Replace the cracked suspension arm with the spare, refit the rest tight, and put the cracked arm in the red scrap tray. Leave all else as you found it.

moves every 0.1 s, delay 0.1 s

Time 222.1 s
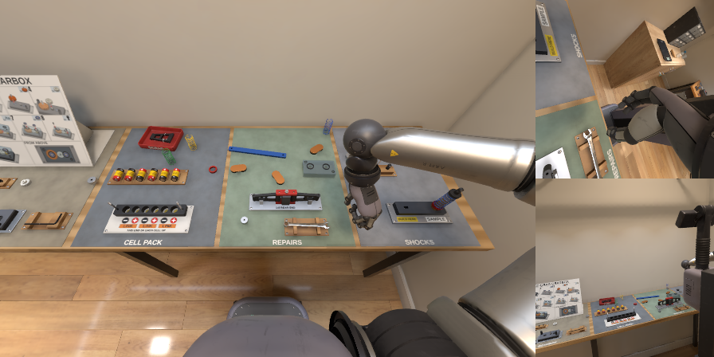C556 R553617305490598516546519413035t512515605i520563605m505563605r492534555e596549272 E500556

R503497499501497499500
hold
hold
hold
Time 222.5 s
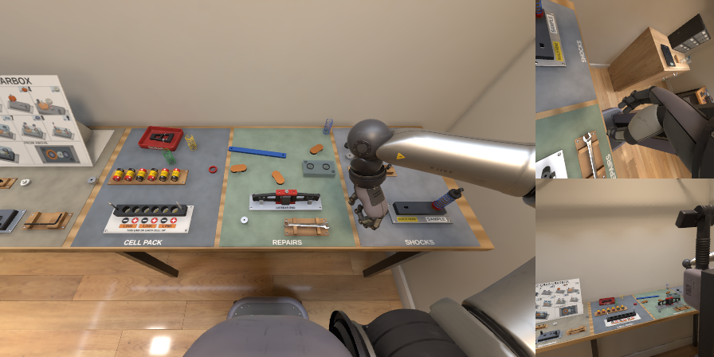C556 R554616305490598517550520416035t512515605i520563605m505563605r492534555e597549269 E500556

hold
hold
hold
hold
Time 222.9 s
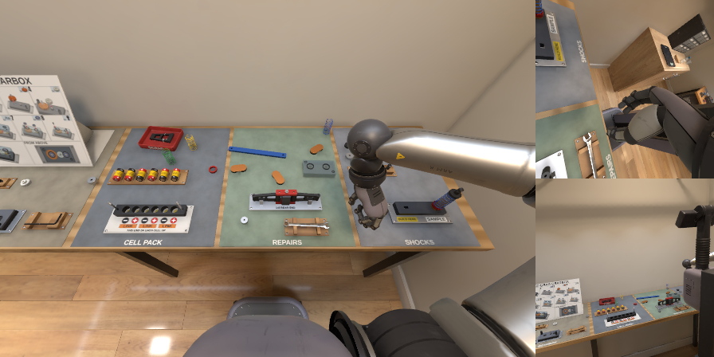C556 R554616305490598517550520416035t512515605i520563605m505563605r492534555e597549269 E500556

hold
hold
hold
hold
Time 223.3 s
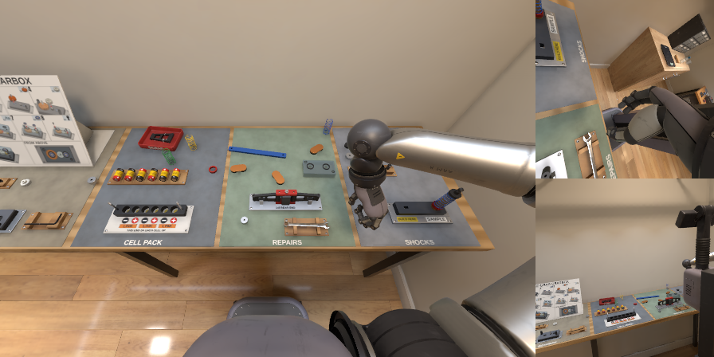C556 R554616305490598517550520416035t512515605i520563605m505563605r492534555e597549269 E500556

done
